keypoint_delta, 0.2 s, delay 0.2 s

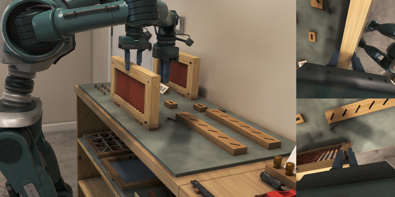R 69 289 1275, 0 100 0, 41 0 -91, 17. L -48 280 1427, 0 100 -1, -91 0 -42, 35. Base. Camera 484, 1 27 96, 100 -4 0

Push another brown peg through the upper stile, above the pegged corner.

R505500503499500500499500500 L500500500533501515468500485 B500500500
